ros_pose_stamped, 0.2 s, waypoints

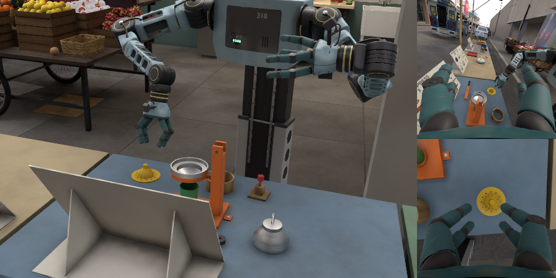R 417 -206 122, 31 3 -95, 11 -99 1, 47, tips 18 -32 130, 19 31 131, -19 32 131, -19 -31 131. L 545 244 494, 10 -99 -7, -97 -12 19, 112, tips 19 66 131, 19 -66 131, -19 -66 131, -19 66 131. Base. Camera 1520 564 719, -82 -42 -40, -47 88 3
right_pose: {position: {x: 0.4165, y: -0.2055, z: 0.1225}, orientation: {x: -0.986, y: -0.054, z: -0.159, w: 0.006}}
right_gripper: {position: 0.0471}
right_thumb: {thumb_x: 0.0185, thumb_y: -0.0320, thumb_z: 0.1304}
right_index: {index_x: 0.0186, index_y: 0.0314, index_z: 0.1307}
right_middle: {middle_x: -0.0186, middle_y: 0.0317, middle_z: 0.1306}
right_ring: {ring_x: -0.0186, ring_y: -0.0310, ring_z: 0.1308}
left_pose: {position: {x: 0.5454, y: 0.2437, z: 0.4943}, orientation: {x: 0.588, y: -0.434, z: 0.460, w: 0.504}}
left_gripper: {position: 0.1117}
left_thumb: {thumb_x: 0.0186, thumb_y: 0.0661, thumb_z: 0.1310}
left_index: {index_x: 0.0186, index_y: -0.0662, index_z: 0.1310}
left_middle: {middle_x: -0.0186, middle_y: -0.0662, middle_z: 0.1310}
left_ring: {ring_x: -0.0186, ring_y: 0.0662, ring_z: 0.1310}
base: {forward: 0.0000, left: 0.0000, turn_left: 0.000}

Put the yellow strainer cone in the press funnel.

right_pose: {position: {x: 0.4070, y: -0.2202, z: 0.0911}, orientation: {x: -0.986, y: -0.002, z: -0.164, w: 0.004}}
right_gripper: {position: 0.0525}
right_thumb: {thumb_x: 0.0185, thumb_y: -0.0342, thumb_z: 0.1306}
right_index: {index_x: 0.0186, index_y: 0.0346, index_z: 0.1309}
right_middle: {middle_x: -0.0186, middle_y: 0.0345, middle_z: 0.1308}
right_ring: {ring_x: -0.0186, ring_y: -0.0345, ring_z: 0.1310}
left_pose: {position: {x: 0.5459, y: 0.2438, z: 0.4940}, orientation: {x: 0.589, y: -0.434, z: 0.460, w: 0.503}}
